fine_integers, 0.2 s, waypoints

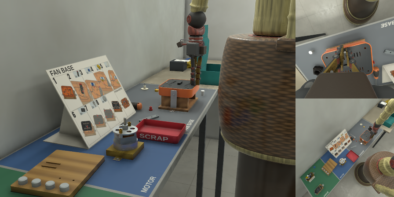R 412 -281 118, -1 0 -100, 5 100 0, 7. Base. Camera -88 995 414, 49 -83 -27, -86 -51 0
41182,-28143,11808,-847,-31334,17,729,0,0,0

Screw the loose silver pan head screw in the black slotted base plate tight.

41245,-27973,11633,-5612,-30830,-15,38,2,-5,0
